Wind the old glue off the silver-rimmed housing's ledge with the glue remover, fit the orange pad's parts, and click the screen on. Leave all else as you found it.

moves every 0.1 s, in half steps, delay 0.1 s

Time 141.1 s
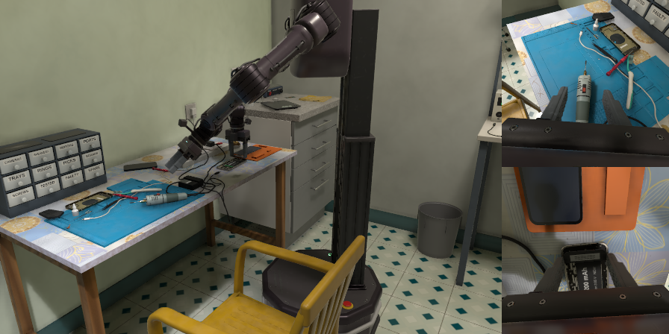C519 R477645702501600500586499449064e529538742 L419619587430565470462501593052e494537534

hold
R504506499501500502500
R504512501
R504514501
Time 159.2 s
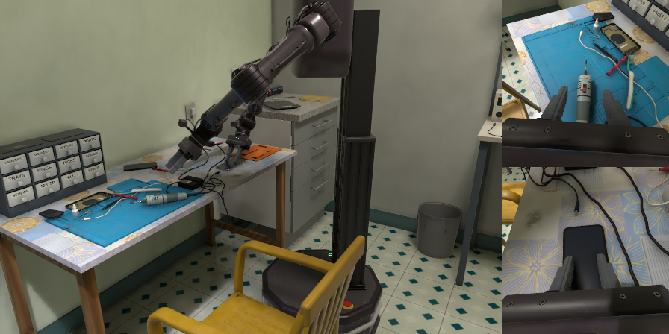C519 R469646688463570439414500551035e529531746 L419619586430565471462501593052e494537534

R503474497
hold
hold
hold
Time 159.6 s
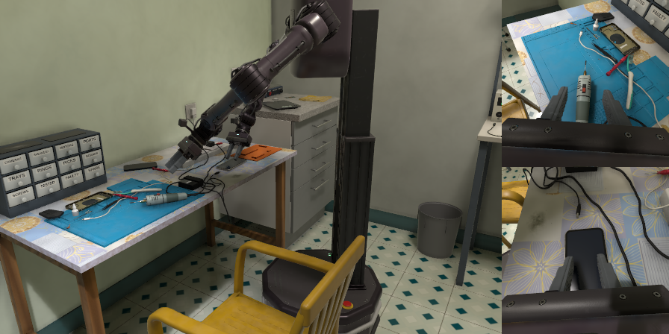C519 R469643688464571440414500551035e530528748 L419618587430565470462501593052e494537534

hold
R501498497
R502492499500500500540
R506480504500500500540
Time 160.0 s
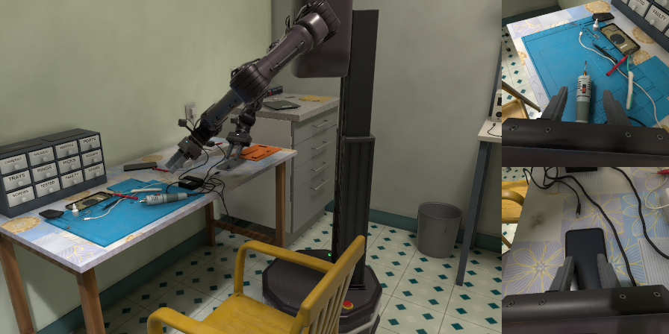C519 R469643688464571440414500551035e530528748 L419618587430565470462501593052e494537534

R509464512500500500540
R513446519500500500540
R517430524500500500534
R518420525
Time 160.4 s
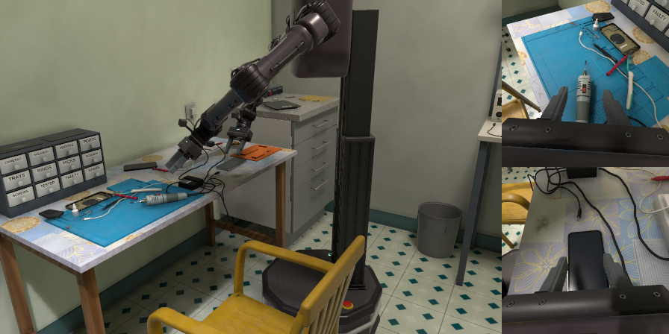C519 R470635690464571440414500551061e534521751 L419618587430565470462501593052e494537534

R517420524
R517428524
R513440519
R510458511
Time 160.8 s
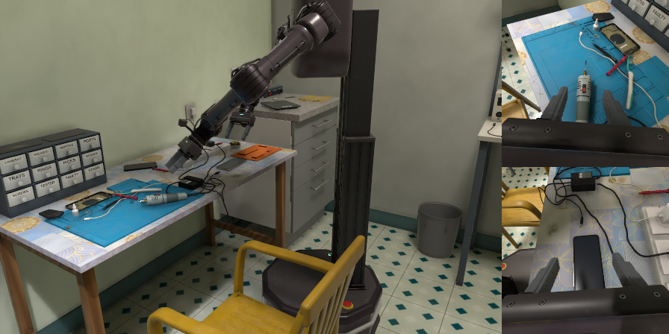C519 R474619696464572440414500551080e542507756 L419618587430564470462501593052e494537534

R506476504
hold
R502498499
hold
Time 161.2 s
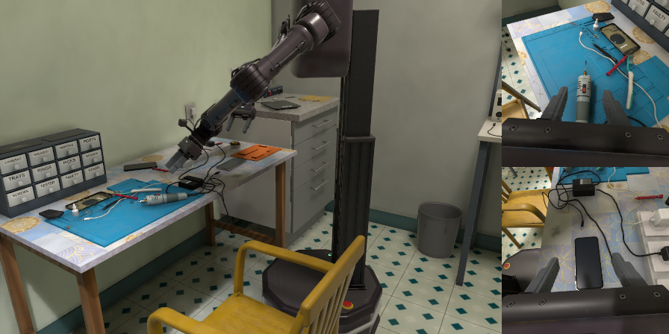C519 R475613698464571440414500551080e545503757 L419618587430565470462501593052e494537534

hold
hold
hold
hold
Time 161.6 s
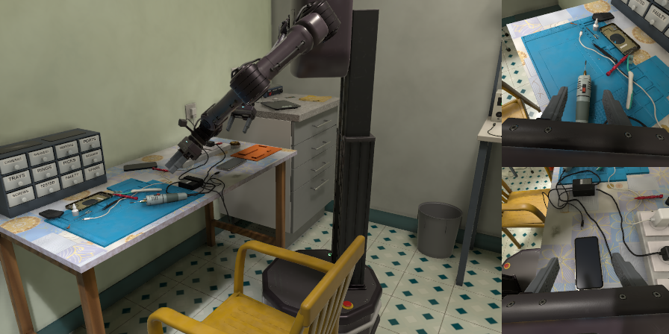C519 R475613698464571440414500551080e545503757 L419618587430565470462501593052e494537534

hold
hold
hold
hold
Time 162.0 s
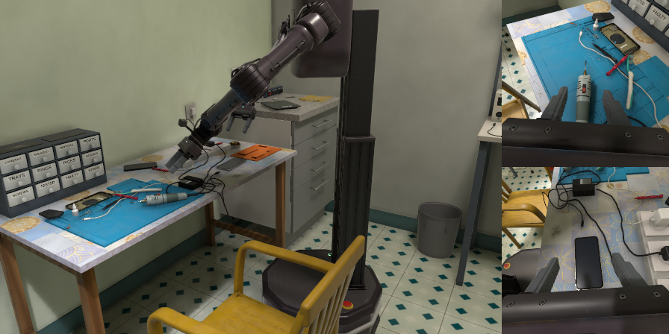C519 R475613698464571440414500551080e545503757 L419619587430565470462501593052e494537534

done
